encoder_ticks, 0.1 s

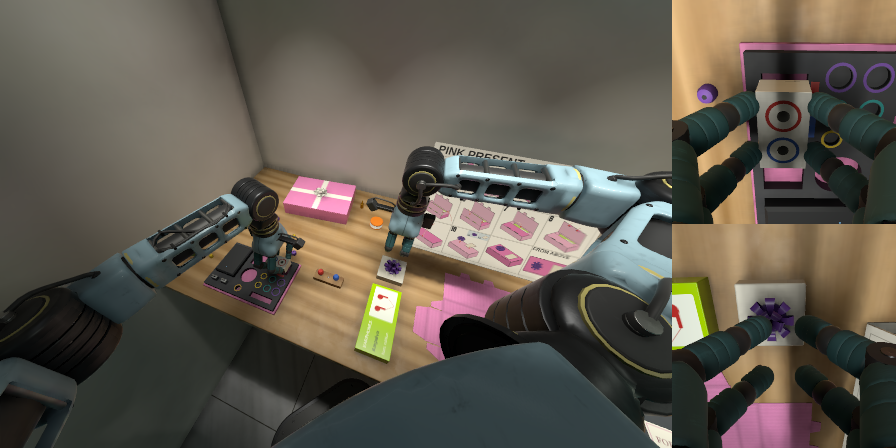R joints 96 92 -101 133 -94 86 -89, 337 -331 108, 0 1 -100, 64 -77 -1, 13, tips 19 -15 131, 19 14 131, -19 15 131, -19 -15 131. L joints 74 2 -85 70 73 -89 18, 477 -56 50, 0 0 -100, -65 76 0, 26, tips 19 21 130, 19 -22 131, -19 -22 131, -19 21 131. Torso joints 648. Base. Head -29 49. Camera 122 -40 566, 58 -32 -75, -48 -88 0
3135,3096,897,3566,979,3022,1041,13,19,-15,131,19,14,131,-19,15,131,-19,-15,131,2892,2067,1084,2845,2884,1037,2255,26,19,21,130,19,-22,131,-19,-22,131,-19,21,131,648,0,0,2048,1722,2602

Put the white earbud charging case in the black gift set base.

3135,3096,897,3566,979,3022,1041,13,19,-14,131,19,14,131,-19,15,131,-19,-15,131,2889,2067,1082,2847,2882,1039,2258,12,19,11,127,19,-4,124,-19,-4,124,-19,2,124,648,0,0,2048,1722,2602
